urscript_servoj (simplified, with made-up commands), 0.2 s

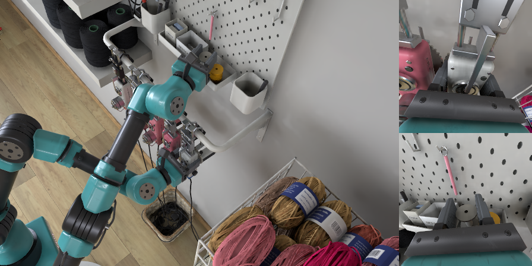R joints -37 50 28 -43 18 23, 805 82 1576, 91 40 12, 40 -92 0, 38. L joints -32 31 107 -130 60 129, 686 -41 1279, 99 15 -5, 15 -99 0, 56. Camera 363 -499 2321, 33 42 -85, 84 -54 6
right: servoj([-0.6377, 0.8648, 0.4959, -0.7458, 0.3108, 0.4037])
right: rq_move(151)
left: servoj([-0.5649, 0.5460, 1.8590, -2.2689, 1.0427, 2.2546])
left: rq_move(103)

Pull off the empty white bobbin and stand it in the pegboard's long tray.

right: servoj([-0.6308, 0.8677, 0.4733, -0.7172, 0.3447, 0.3650])
right: rq_move(253)
left: servoj([-0.5652, 0.5463, 1.8586, -2.2676, 1.0429, 2.2535])
left: rq_move(130)
